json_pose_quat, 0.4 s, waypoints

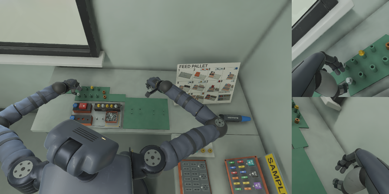R 560 -300 147, 15 0 -99, 91 39 14, 19, tips 15 30 124, 24 64 126, 6 64 125, -10 40 66, -22 39 60. L 633 189 87, 7 -1 -100, -99 12 -7, 27, tips 15 -26 124, 24 -68 125, 6 -68 125, -10 -40 66, -21 -39 59. Camera -82 -153 1062, 54 -10 -84, -11 -99 5
{"right": {"position": [0.560, -0.300, 0.147], "rotation": [0.063, 0.549, 0.833, 0.040], "gripper": 0.019, "thumb": [0.015, 0.030, 0.124], "index": [0.024, 0.064, 0.126], "middle": [0.006, 0.064, 0.125], "ring": [-0.010, 0.040, 0.066], "little": [-0.022, 0.039, 0.060]}, "left": {"position": [0.633, 0.189, 0.087], "rotation": [0.021, -0.662, 0.749, -0.025], "gripper": 0.027, "thumb": [0.015, -0.026, 0.124], "index": [0.024, -0.068, 0.125], "middle": [0.006, -0.068, 0.125], "ring": [-0.010, -0.040, 0.066], "little": [-0.021, -0.039, 0.059]}}

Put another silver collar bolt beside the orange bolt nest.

{"right": {"gripper": 0.020, "ring": [-0.010, 0.040, 0.065], "little": [-0.021, 0.039, 0.060]}, "left": {"position": [0.640, 0.192, 0.072], "rotation": [0.024, -0.662, 0.749, -0.027], "gripper": 0.012, "thumb": [0.016, -0.033, 0.123], "index": [0.023, -0.063, 0.124], "middle": [0.006, -0.064, 0.124], "ring": [-0.010, -0.041, 0.064], "little": [-0.021, -0.039, 0.058]}}
